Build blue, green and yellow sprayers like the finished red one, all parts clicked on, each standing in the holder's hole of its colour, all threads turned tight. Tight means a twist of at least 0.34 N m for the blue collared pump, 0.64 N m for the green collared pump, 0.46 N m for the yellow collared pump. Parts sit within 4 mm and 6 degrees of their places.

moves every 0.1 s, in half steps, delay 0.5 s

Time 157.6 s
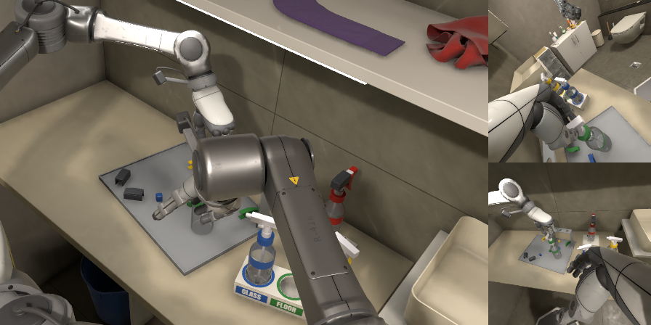C539 R490647396438576518566539564072t511507634i525595635m506594635r489596632e534615289 L499681476497600506436493576011t516464634i525437635m507438635r489453560e403626508

L498510500t499480493
Lt499480493
Lt499480493
Lt499480493
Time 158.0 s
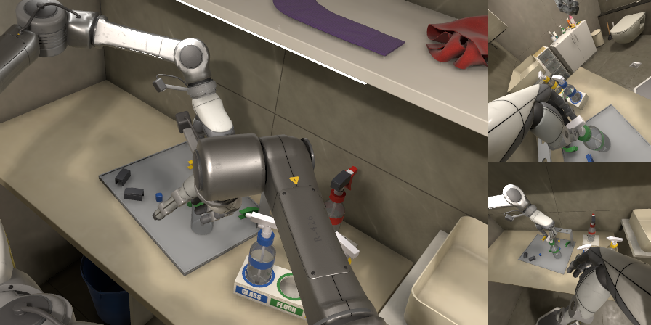C539 R490647396438576518566539564072t511507634i525595635m506594635r489596632e534615289 L498685476496600506436493576011t516464634i526437636m507438636r489453560e403629508

Lt499480493
L496506499500510500500t499480493
L496506499500524500500t499480493
L496506499500538500500t499480493
L496506499500546502500t499480493
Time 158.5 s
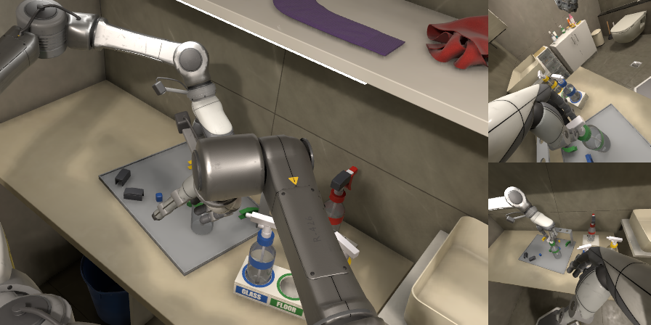C539 R490647396438576518566539564072t511507634i525595635m506594635r489596632e534615290 L499686476497600506436493576011t516465634i526437636m507438635r489453560e403630508

L497506497500558502500t499480493
L497506497500572500500t499479493
L494506499502584500500t499479493
L494506499501588502500t499479493
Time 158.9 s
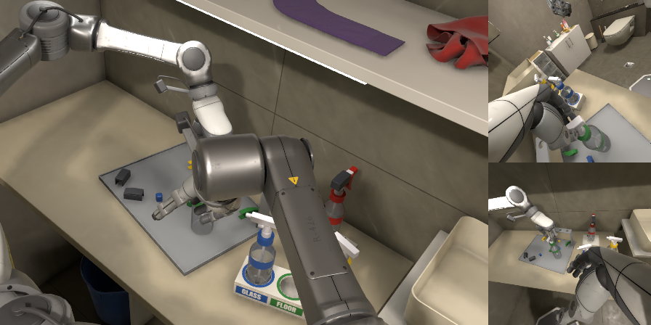C539 R490647396438576518566539564072t511507634i525595635m506594635r489596632e534615290 L498686476498600506444494583011t516465634i526437636m507438635r489453560e404631508

L496506499500578502500t499479493
L496506499500560502500t499479493
L496506499501536502500t499480493
Lt499480493
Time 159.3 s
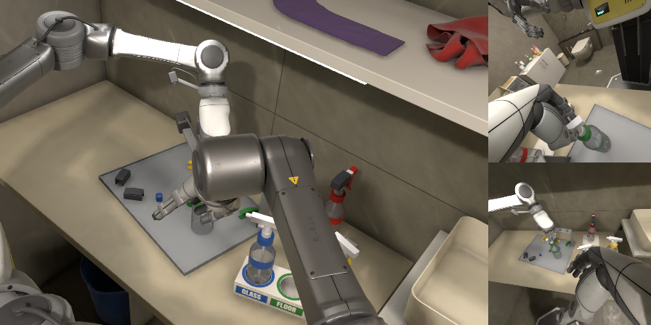C539 R490647396438576518566539564072t511507634i525595635m506594635r489596632e534615290 L498686476501600507486494599011t516465634i526437636m507438635r489453560e413635506

L496506501t499480493
L496506501500502500500t499479493
L496506501t499479493
Lt499479493
